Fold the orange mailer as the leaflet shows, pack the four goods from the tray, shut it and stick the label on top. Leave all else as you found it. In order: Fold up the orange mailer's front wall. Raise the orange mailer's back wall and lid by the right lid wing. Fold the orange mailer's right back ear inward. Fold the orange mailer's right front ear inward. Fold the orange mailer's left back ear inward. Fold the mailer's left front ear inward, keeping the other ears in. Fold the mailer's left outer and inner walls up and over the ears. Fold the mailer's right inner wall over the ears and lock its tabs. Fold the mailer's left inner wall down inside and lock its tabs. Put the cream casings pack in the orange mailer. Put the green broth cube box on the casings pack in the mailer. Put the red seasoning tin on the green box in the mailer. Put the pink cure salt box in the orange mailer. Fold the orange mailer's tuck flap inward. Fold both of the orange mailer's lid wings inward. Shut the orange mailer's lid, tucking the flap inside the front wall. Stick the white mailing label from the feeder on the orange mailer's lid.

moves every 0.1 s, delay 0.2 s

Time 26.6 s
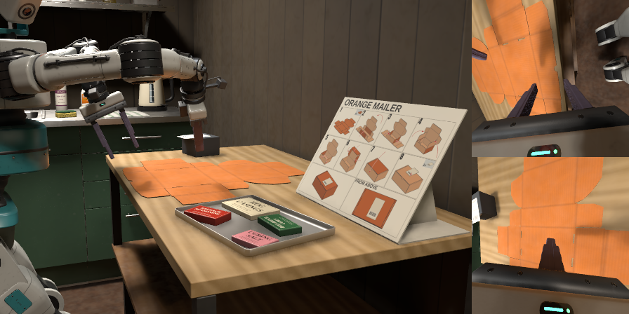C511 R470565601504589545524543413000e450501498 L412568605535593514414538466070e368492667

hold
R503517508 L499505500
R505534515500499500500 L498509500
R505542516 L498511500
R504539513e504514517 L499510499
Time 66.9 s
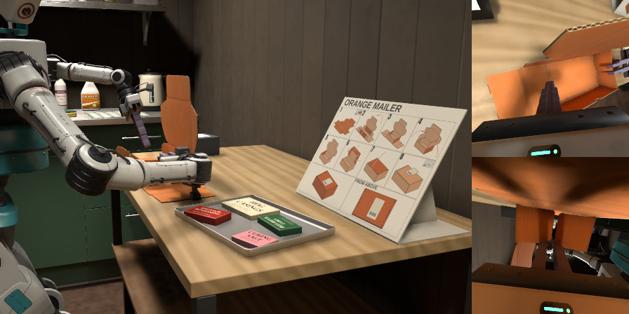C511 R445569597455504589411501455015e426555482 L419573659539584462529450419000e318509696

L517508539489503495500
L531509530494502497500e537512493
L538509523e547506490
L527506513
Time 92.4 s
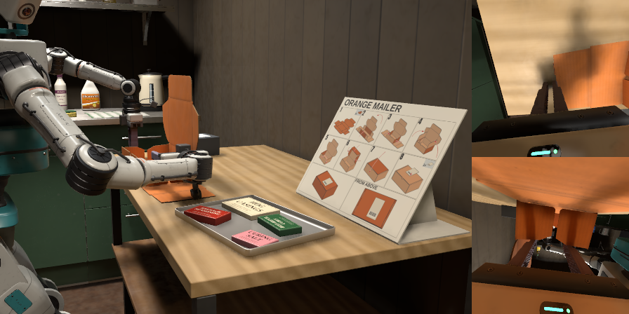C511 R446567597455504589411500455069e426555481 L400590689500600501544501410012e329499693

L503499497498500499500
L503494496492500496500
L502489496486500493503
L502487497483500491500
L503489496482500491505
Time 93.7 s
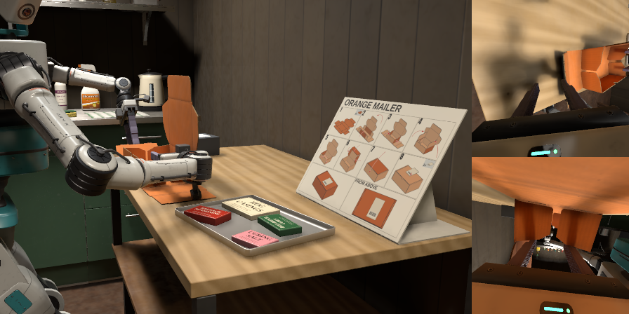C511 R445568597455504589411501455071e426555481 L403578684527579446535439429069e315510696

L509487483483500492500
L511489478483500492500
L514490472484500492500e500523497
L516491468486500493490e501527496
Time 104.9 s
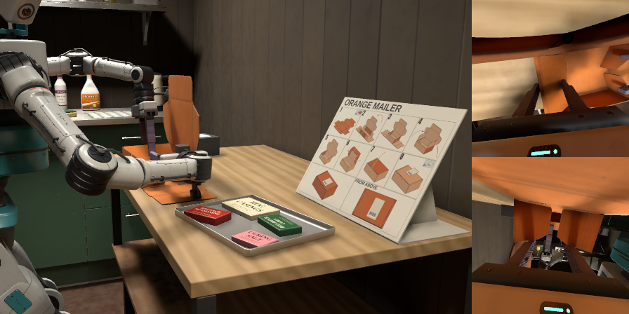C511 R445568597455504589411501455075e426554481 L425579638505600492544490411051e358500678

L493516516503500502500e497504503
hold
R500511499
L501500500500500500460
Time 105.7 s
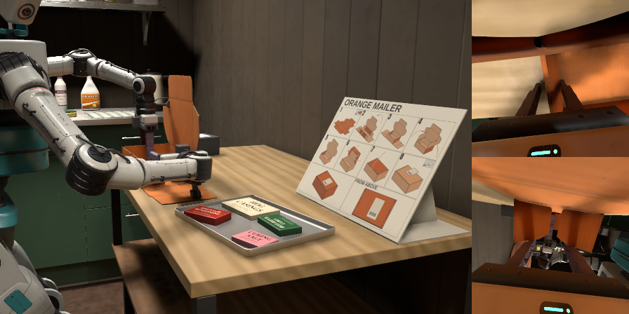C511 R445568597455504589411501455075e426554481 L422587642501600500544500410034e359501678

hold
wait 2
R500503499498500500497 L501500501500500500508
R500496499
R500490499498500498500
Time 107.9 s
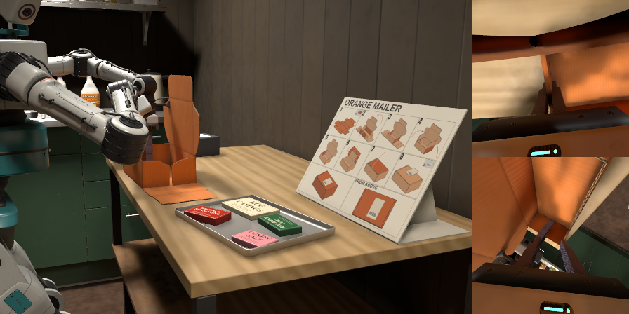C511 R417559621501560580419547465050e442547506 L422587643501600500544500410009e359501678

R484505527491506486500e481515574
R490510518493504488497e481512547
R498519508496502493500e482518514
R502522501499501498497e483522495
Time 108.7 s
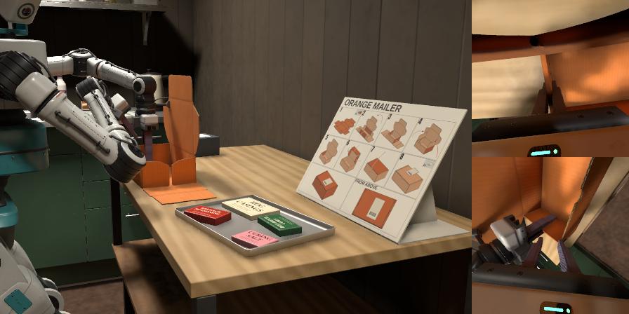C511 R409565635523566572429561466033e427564535 L422587643501600501544500410009e359501678

R506531501
R508529502495502500497
hold
R510527502494502500497
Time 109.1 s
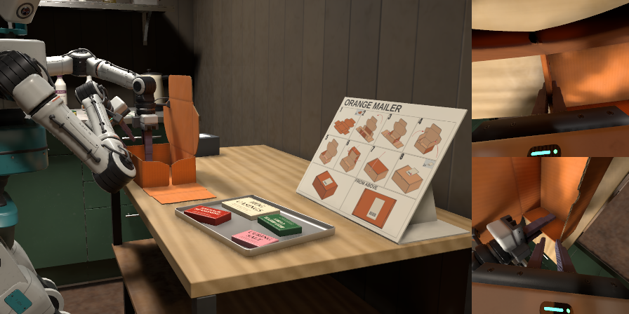C511 R408566635521564573429562467020e423568533 L422587643501600501544500410009e359501679

hold
R510526503495503499497
R510526502495503499500
R511524502495502500497
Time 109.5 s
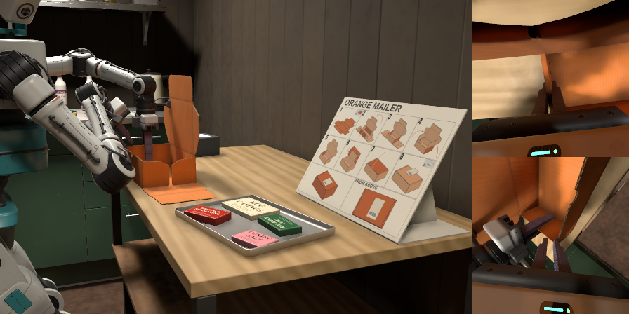C511 R408567635521565573429561466010e423568533 L423587643501600501544500410009e359501679

R511524502494502500500
R511522502495503499497 L499501498
L499501498500500501490
R511511502e495502506
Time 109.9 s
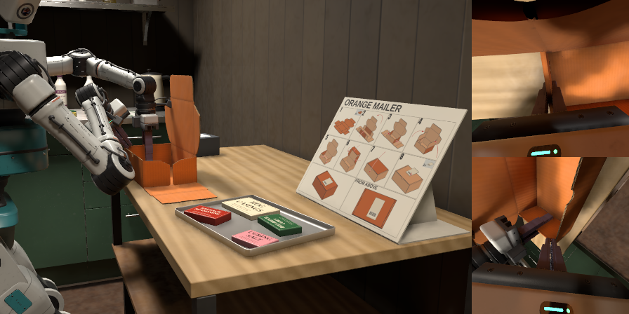C511 R408568635521565573429561466000e423568532 L423586643501600501544500410010e359501679

R510498503e488505517
R513487496497502503500e489505511
R514479485502500508510
R514483471504498511507
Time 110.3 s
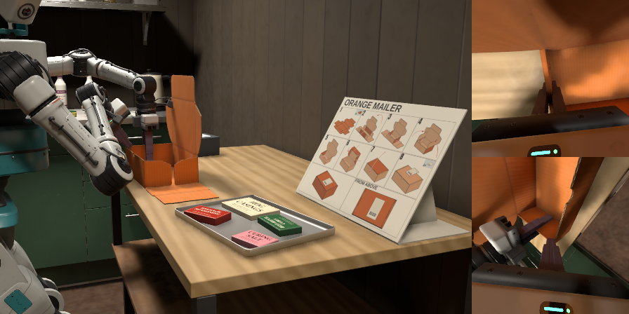C511 R410566635522567571428560465000e419570536 L423586643501600500543500410009e359501678

R518489460504497511509
R521494455504497512500
R522497453505497513505e498501436
R525500456506496514500e493498436
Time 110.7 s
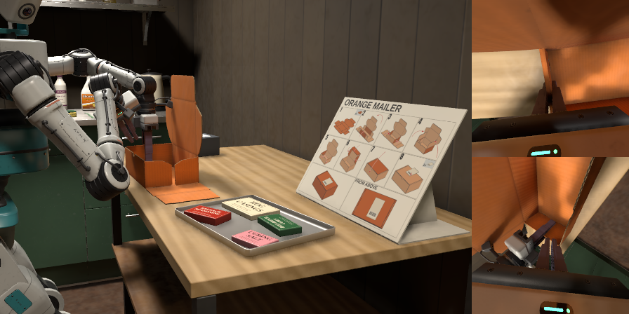C511 R417560621509566575420549466005e420572519 L422586643501600500544500410009e359500678

R530502459506496515517e488496445
R535504463505496516500e487496458
R537505466506496516507
R538507468506496516500
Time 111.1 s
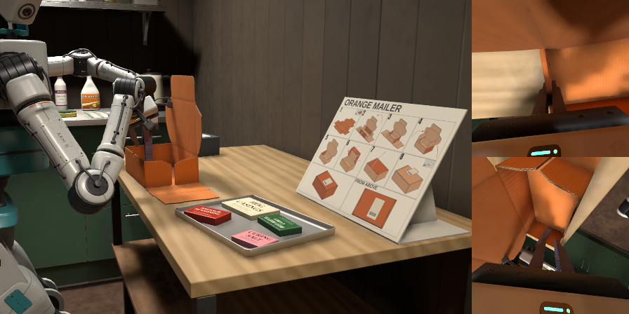C511 R429560602490560580413534464022e416571495 L422586643501600501543500410009e359501678

R538508468506496516508
R536511468506496516500
R533515467506496516503
R524525474505497514500
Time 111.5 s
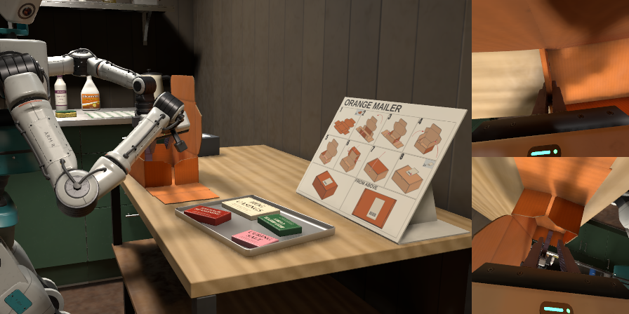C511 R445563588472547584409515461037e415569489 L422586643501600501543500410009e359500678

R513536487503498510506e497506508
R499535507501498506500
R488523527500499502523
R483511536
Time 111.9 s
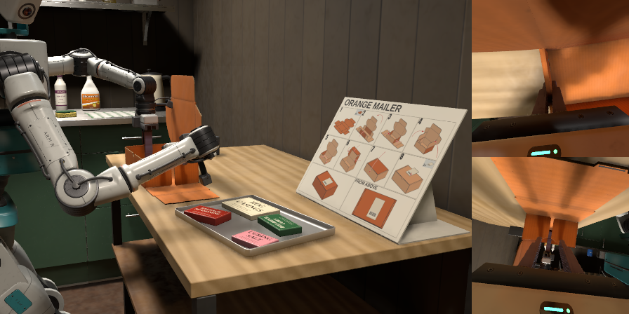C511 R454575579460534585410501457046e415570492 L422586643501600501543500410009e359501678

R482504536499501500540
R485502531499500500539
R489501524
R493500515
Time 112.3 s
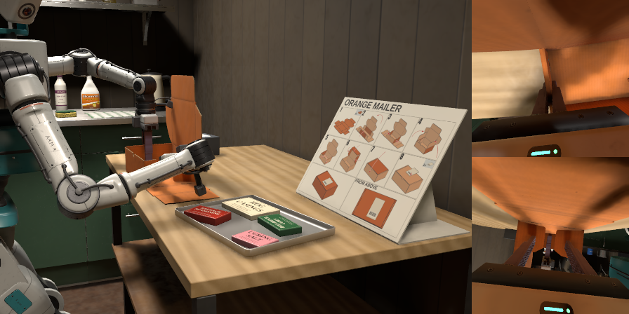C511 R447579594460534585410500457100e413574498 L422586643501600501543500410009e359501678

R497500507
hold
hold
hold
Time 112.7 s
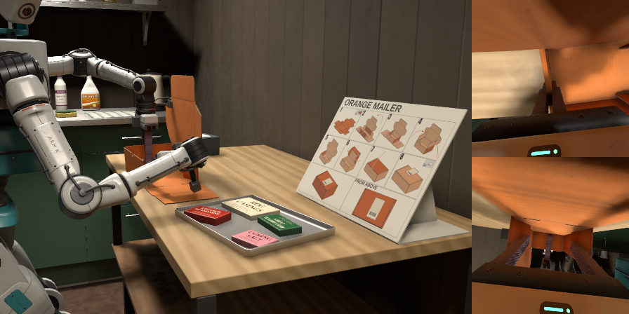C511 R445579599459534585410500457108e413575500 L422586643501600501543500410009e359501678

hold
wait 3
R506500493500500500490
R512500483500500500490
R518499471499500498460
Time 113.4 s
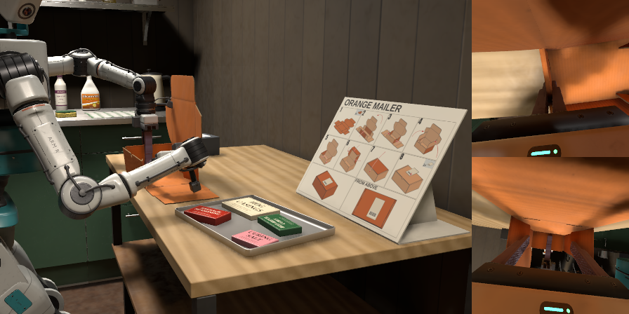C511 R445579598459534585410500457107e413574500 L422586643501600501543500410009e359500678

R520498461497499495460
R521495457494497491460
R520493458492495488460
R518493465493493486476
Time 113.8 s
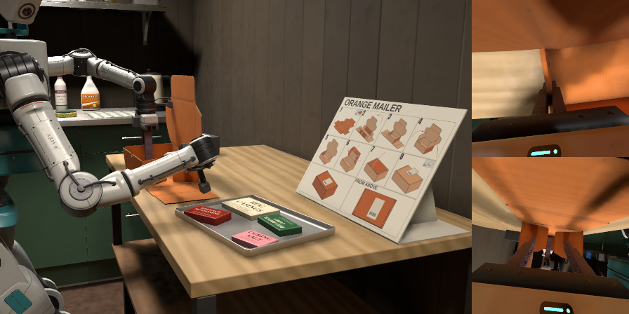C511 R454578582461541582411505455055e417569492 L422586643501600501543500410009e359501678

R515495471495491486493
R512496475496490486500
R511496478496490485496e513479486
R510496480496490485500e512478485
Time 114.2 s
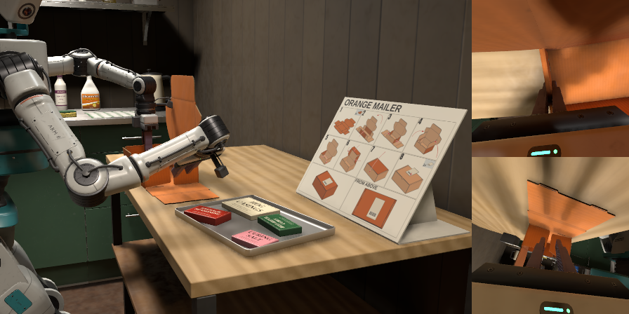C511 R460575569461556574420519443028e423561486 L422586643501600501543500410009e359500678

R509496482496490485496e511479487
R508497483496489485500e509478486
R507498484496490486497e508478486
R507498486496490486500e505483489
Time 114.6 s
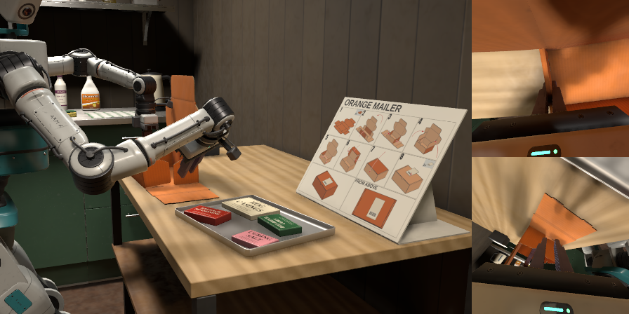C511 R464573561465568564436532430020e428551480 L422586643501600501543500410009e359501678

R507499487496490485496
R507499488496490485500
R505500488495489486500
R505500489494488489500e506487497
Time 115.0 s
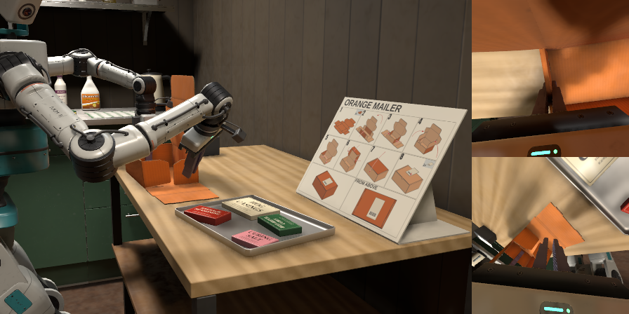C511 R467573555472579555455540420013e429545476 L422586643501600501543500410009e359501678

R505501490493487491500e509483499
R506503489492486491500e510482500
R506504489492486491500e509484501
R505505490492486492500e507489502
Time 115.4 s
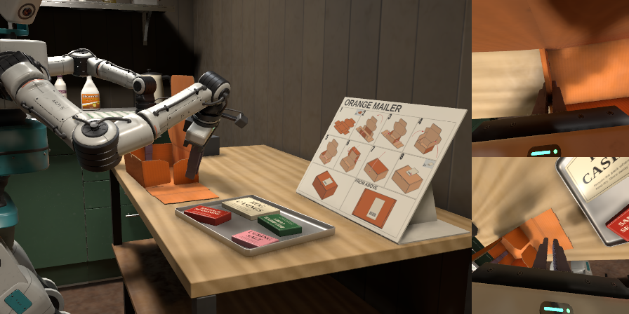C511 R470573550476588541479536409013e433539475 L422586643501600501543500410009e359501678

R504506491492486492500e506491503
R504507492493486491500e504491501
R505508492493486491500e503494501
R504509492492486491500e503498503
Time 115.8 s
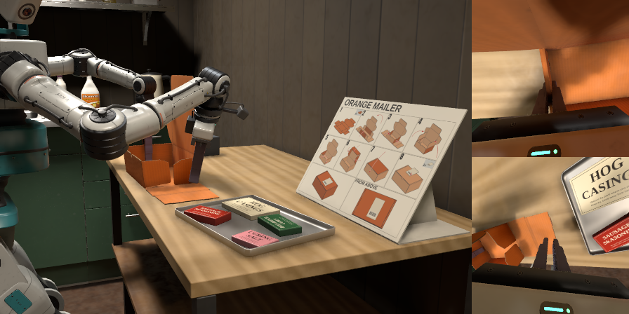C511 R472576546481595525503526404013e435534476 L422586643501600501543500410009e359500678

R503510493492486491500e502500503
R503511494492486491500
R503512495492486492500
R502512496493486492500
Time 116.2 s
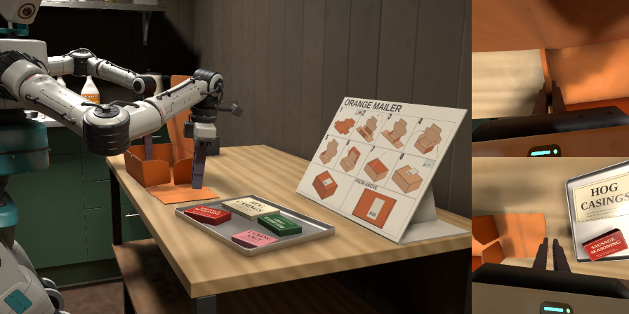C511 R473580542490599511526513404013e436534477 L422586643501600501543500410009e359500678

R502513497493487492500
R501515498495492495500
R500516501
R498515503
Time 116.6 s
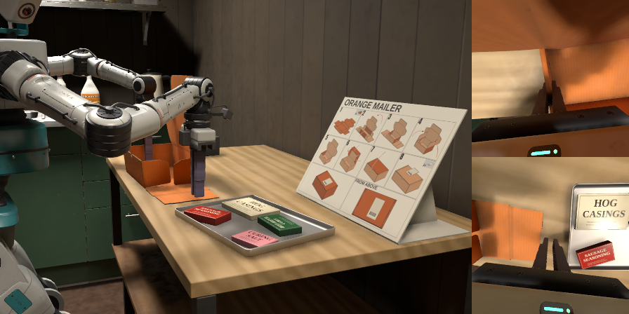C511 R474586541500600500544500410013e437535478 L422586643501600501543500410009e359500678

R498511505
R497506508
R496503509
R496503508501500500500
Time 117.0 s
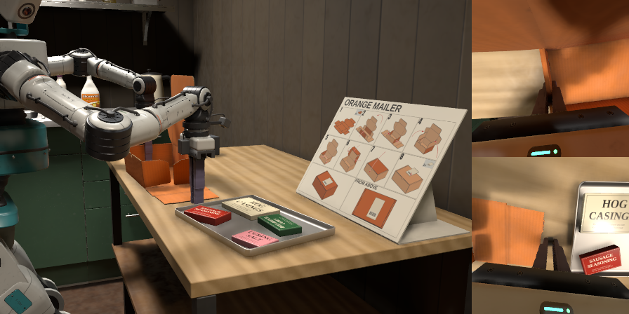C511 R473590543500600499543499410012e436537479 L422586643501600501543500410009e359500678

hold
hold
hold
R497502504
R497501505502500501500
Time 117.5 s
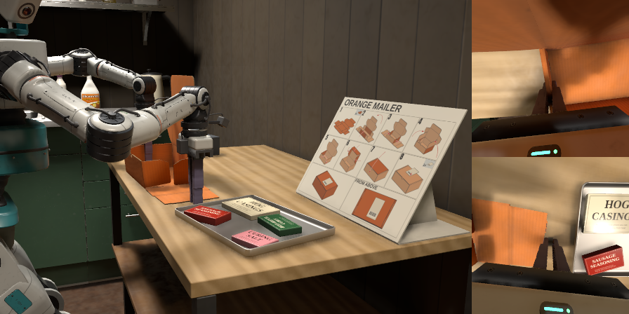C511 R473590544501600500543499410012e436537480 L422586643501600501543500410009e359500678

R497496504507500504500
R497491504513500507503
R498489504517500508500
R498490504518500509505
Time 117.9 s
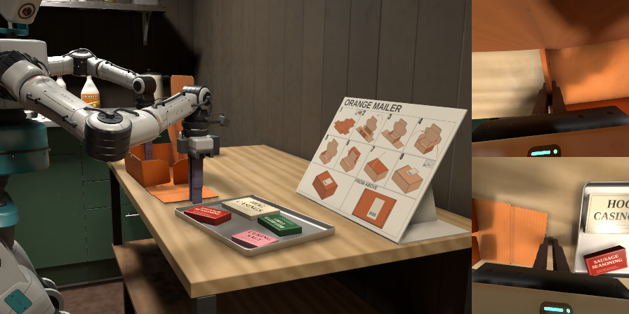C511 R472588545496600509543510410012e435536477 L422586643501600501543500410009e358500679

R497490506519500509500
R496490508519500509518
R496489509518499509500
R494489512518499509529
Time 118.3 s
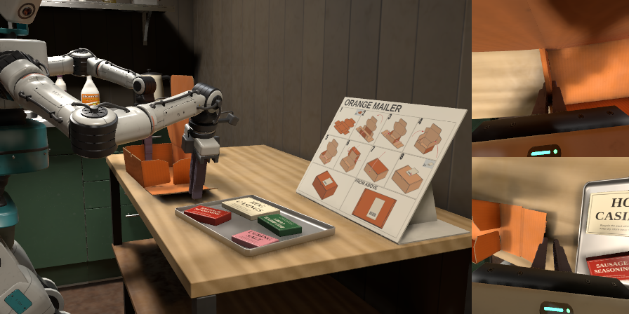C511 R472584545484593534540538416030e431533469 L422587644501600501543501410009e358500679

R493487513519500509500
R492488515518500509532
R493487514517500509500
R493486514518500509513
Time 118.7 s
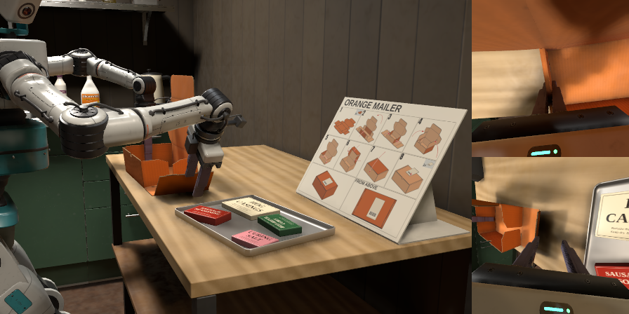C511 R470578550473577557534563430079e428534467 L422586643501600501543501410009e358500679

R491487517518500508500 L501501498
R489488522517500508500
R487490528515500508500e497516507
R483491536515499507490e498518510
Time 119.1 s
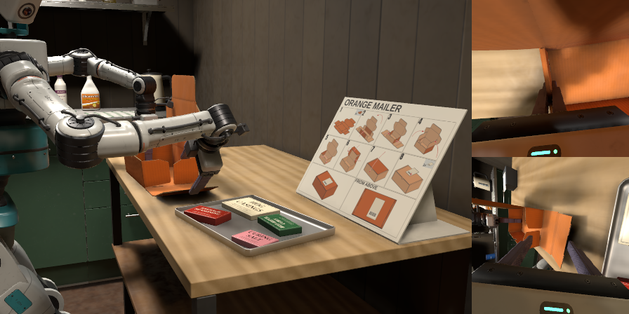C511 R466572557465556575525583449093e426539468 L422586643500600501544501410009e359500678

R478494543514499507500
R483495537510500505480
R484493534
R484492534501501500483
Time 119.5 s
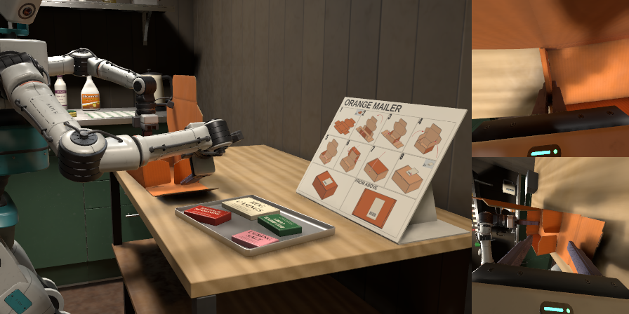C511 R459569572460539583517592465085e425547472 L423586643501600501543500410009e359500678

R485494531494501497500
R487498527488500494497
R490502521485500493500
R493505516484500492500
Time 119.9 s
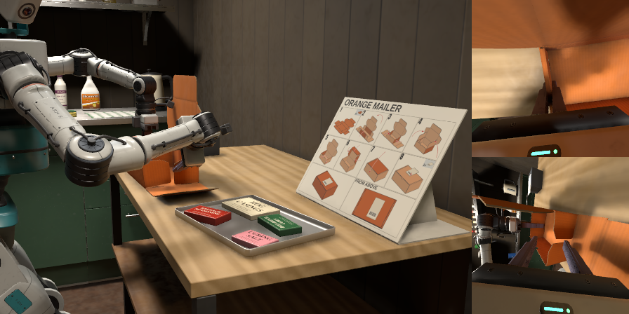C511 R452567586462548579521588457065e429547477 L423586643501600501543500410009e359500678

R495507511483500492500
R496508508483500492496
R498507505483500492500
R499505504483500491497
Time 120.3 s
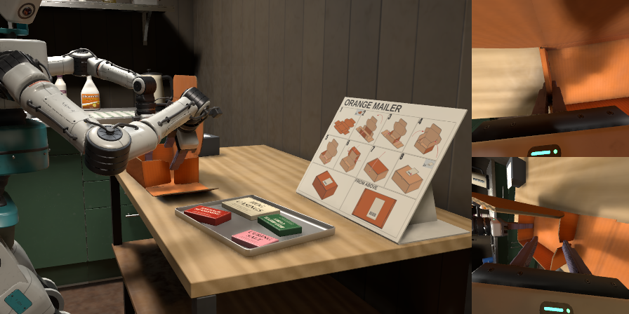C511 R450570591469570564531571437061e436544485 L422586642501600501543500410009e359500678

R499505503483500491500
R499506502483500492500
R500508501483500492500
R500509501483500491500
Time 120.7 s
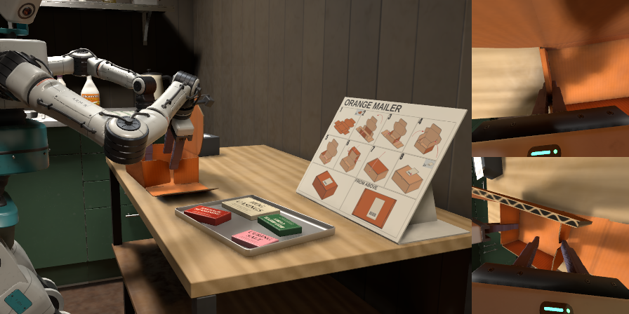C511 R449572592479588543538548421058e443540496 L422586642501600501543500410009e359500678

R500511500482500491500
R500513500482500492492
R499516501483500492500e508488530
R500519499484500492500e509480524
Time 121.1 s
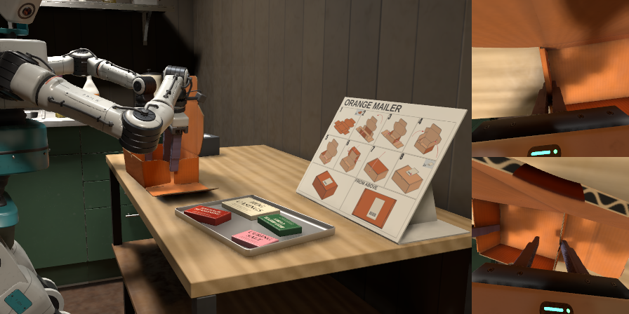C511 R449577592491598518543520412058e447537510 L422586643501600501543500410009e359500678

R506521489488500494500e506484507
R510521481494500497500e501496490
R507514485498500499500
hold
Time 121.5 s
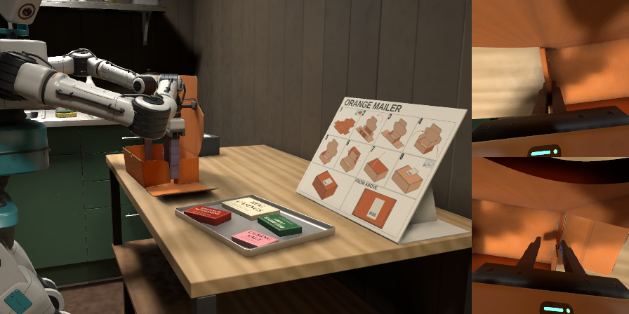C511 R451586588500600500544500410050e449532514 L422586643501600501543500410009e359501678

R500500500
R500500500500500500460
R500500500500500500460
R500500500500500500460
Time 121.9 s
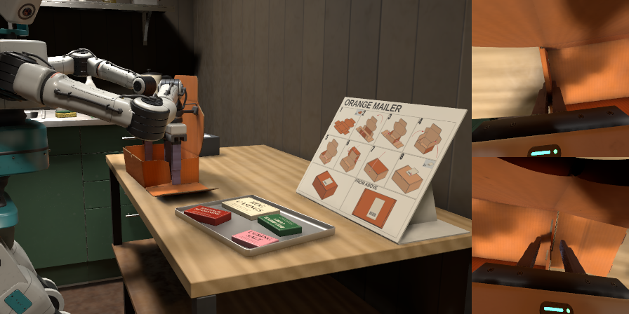C511 R452587587500600500544500410050e449532513 L422586643501600501543500410009e359501678

hold
R500500500500500500473
hold
hold
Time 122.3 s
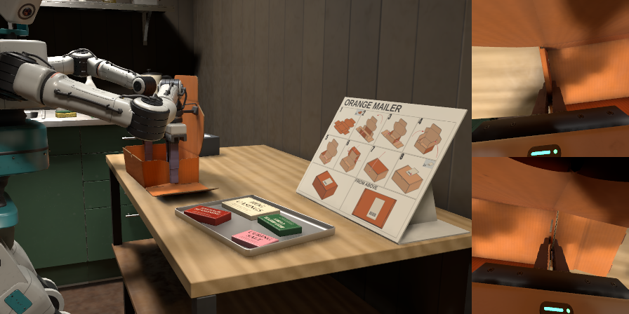C511 R452587587500600500544500410010e449532513 L422586643501600501543500410009e359501678

hold
hold
hold
R500500500500500500527
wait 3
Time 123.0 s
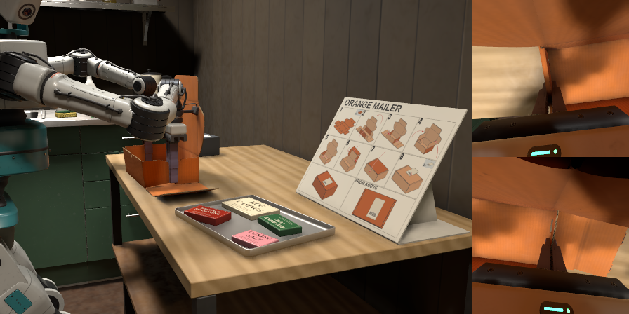C511 R452587587500600500544500410002e449532513 L422586643501600501543500410009e359501678

hold
hold
hold
hold
R501488500
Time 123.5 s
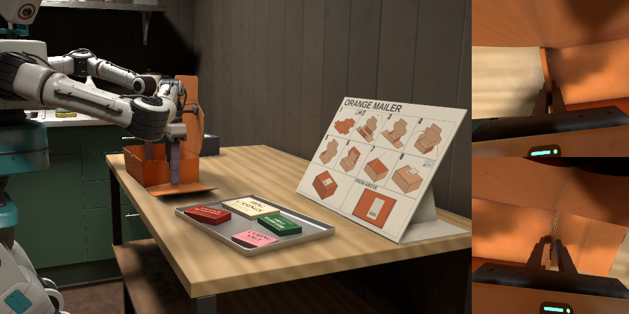C511 R452587587500600500544500410029e449532513 L422586643501600501543500410009e359501678

R501467500e506479502
R502452499500500500497e509462501
R503448496e508453497
R508459484500500501490e503463483
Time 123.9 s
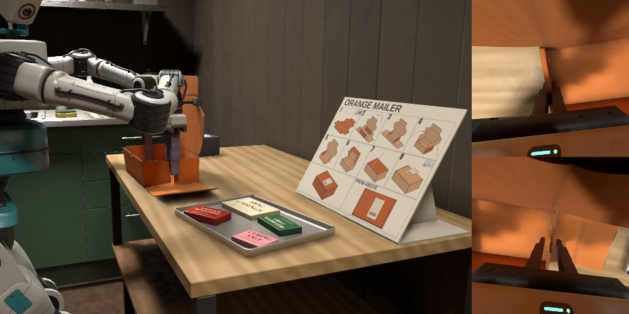C511 R452575587501600500544500410029e451524513 L422586643501600501543500410009e359501678

R515479467501500501500e497483465
R521495456502500502494e493494456
R523500453
R523501453501500501500
